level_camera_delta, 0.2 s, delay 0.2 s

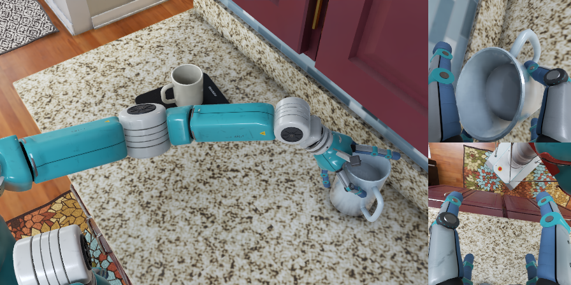R -180 685 209, 0 100 0, 2 0 100, 126, tips 0 -73 123, 72 0 123, 0 72 123, -72 0 123. L 304 793 550, 75 66 -10, -15 2 -99, 88, tips 0 53 123, 85 0 117, 0 -49 123, -85 0 117. Camera 898, -1 78 62, 100 1 0

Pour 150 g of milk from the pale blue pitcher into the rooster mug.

R499499499500500500500 L490471505500498499485t500469494i493500503m500544485r507500503
